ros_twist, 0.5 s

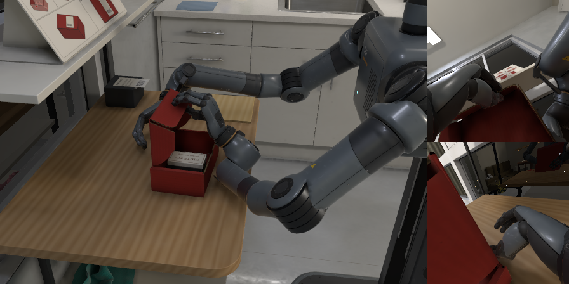R 671 -79 836, -25 72 -65, 95 32 0, 43, tips 17 17 124, 26 77 125, 6 77 124, -15 77 121. L 586 -63 972, 97 -25 4, 4 0 -100, 0, tips 16 -41 123, 24 -55 125, 6 -57 127, -13 -57 122. Base. Camera 372 997 1487, 10 -85 -51, -99 -12 1

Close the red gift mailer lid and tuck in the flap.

right_twist: {linear: {x: 0.000, y: 0.000, z: 0.000}, angular: {x: 0.00, y: 0.00, z: 0.00}}
right_gripper: {position: 0.051}
right_thumb: {thumb_x: 0.000, thumb_y: -0.003, thumb_z: 0.000}
right_index: {index_x: 0.000, index_y: 0.000, index_z: 0.000}
right_middle: {middle_x: 0.000, middle_y: 0.000, middle_z: 0.000}
right_ring: {ring_x: 0.000, ring_y: 0.000, ring_z: 0.000}
left_twist: {linear: {x: -0.007, y: 0.000, z: 0.026}, angular: {x: 0.04, y: 0.36, z: 0.01}}
left_gripper: {position: 0.001}
left_thumb: {thumb_x: -0.010, thumb_y: 0.062, thumb_z: 0.030}
left_index: {index_x: 0.002, index_y: -0.036, index_z: 0.016}
left_middle: {middle_x: 0.000, middle_y: -0.033, middle_z: 0.013}
left_ring: {ring_x: 0.000, ring_y: -0.015, ring_z: 0.005}
cmd_vel: {linear: {x: 0.000, y: 0.000}, angular: {z: 0.000}}
